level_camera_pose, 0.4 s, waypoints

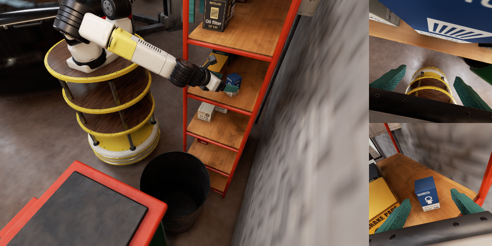R 181 526 695, 73 50 46, 54 0 -84, 92. L 58 360 978, 0 100 0, -42 0 -91, 110. Camera 1508, 0 75 66, 100 0 0
R545631424573550546554500416092 L515590494500600500458500409110

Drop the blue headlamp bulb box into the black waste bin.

R549634428572550547555500416087
